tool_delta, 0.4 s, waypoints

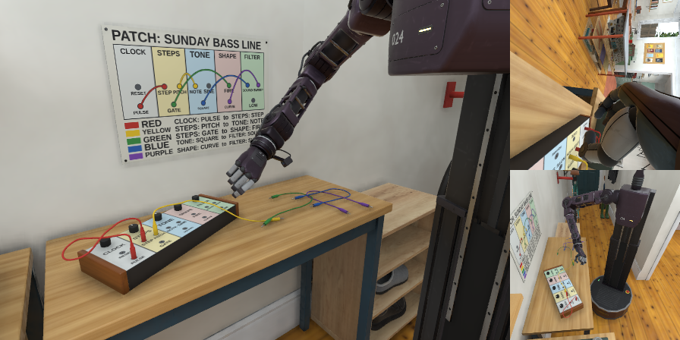R -57 239 621, -69 72 0, 0 0 -100, 11, tips 15 23 91, 14 56 92, 5 37 62, -8 34 55, -18 33 50. Base. Camera 378, 0 28 96, 100 2 0

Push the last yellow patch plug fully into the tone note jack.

R564427467469523462501t500499500i500500500m500500500l500500500 B500500500
